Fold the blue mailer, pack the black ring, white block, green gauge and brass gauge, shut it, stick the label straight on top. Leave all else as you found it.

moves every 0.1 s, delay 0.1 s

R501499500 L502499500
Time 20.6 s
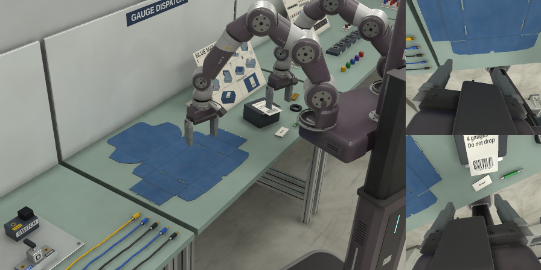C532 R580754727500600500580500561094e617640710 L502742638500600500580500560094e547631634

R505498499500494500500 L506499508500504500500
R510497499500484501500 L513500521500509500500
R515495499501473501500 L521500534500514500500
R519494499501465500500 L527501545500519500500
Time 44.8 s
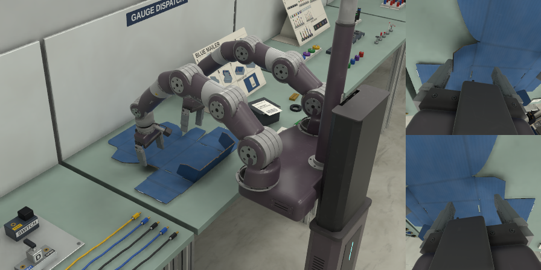C532 R492777716489598483555520581094e545680692 L456776662512598517556480580094e490676617

R518525523504500497500 L484525475496500503500
R509533511506500496500 L493533488494500504500
R499525498506500497500 L502525502495500504500
R493512488504500498500 L509512511497500503500
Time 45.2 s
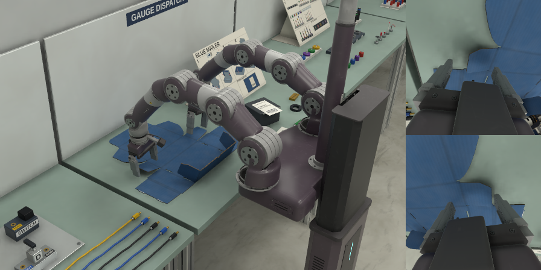C532 R498788723493599489556513582094e544688695 L450787654508599510556487582094e487684618

R492503485 L511503512
R494500487 L510500509
R496498493 L505498505501500499500
R497496495498500501500 L504497504502500498500
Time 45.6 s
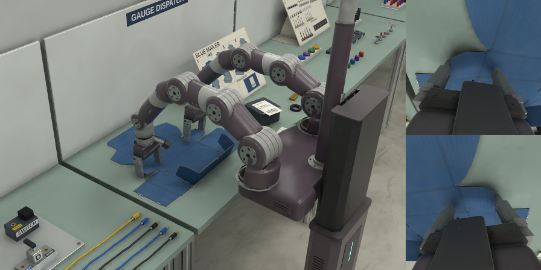C532 R495789719494600492556510582094e541688692 L453788659505600508557490582094e489684621

R497491494495500503500 L504492504504500497500
R496486492493500504500 L505486506506500496500
R495483491493500505500 L506483507507500496500
R494482490493500505500 L507483507506500495500
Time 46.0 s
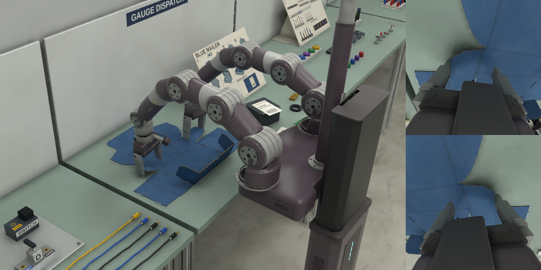C532 R494786718492599487556515582094e543686692 L454784660509599513556485581094e489682619

R494482489494500504500 L507482509506500495500
R493482488494500504476 L508483510506500496476
R495486490495500503500 L507486508504500497500
R496491492497500502477 L506492506503500498465
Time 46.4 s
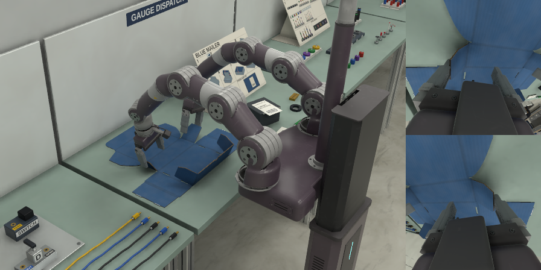C532 R491777713485596477554527580070e544681692 L457776664515596522555473579071e491677618

R495496491498500502500 L507496508
R492500487498500502500 L510499512502500499500
R489503482 L513502517
R486506478 L515506520
